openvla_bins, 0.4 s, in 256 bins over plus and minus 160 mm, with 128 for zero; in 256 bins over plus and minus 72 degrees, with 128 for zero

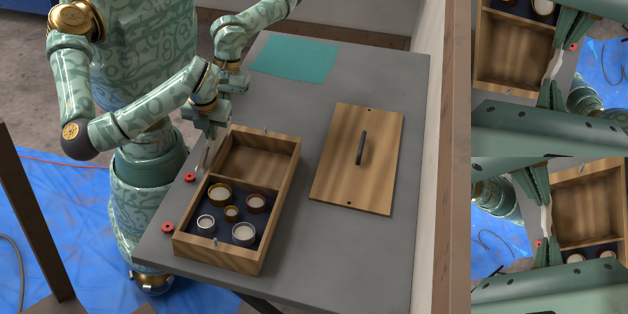R -60 -57 1243, 8 54 84, 95 21 -23, 4. L -31 -108 1299, -7 87 49, -95 -21 23, 3. Base. Camera 952, -1 -73 -68

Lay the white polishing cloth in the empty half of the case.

163 154 136 128 128 128 0 163 153 136 128 128 128 0 128 128 128
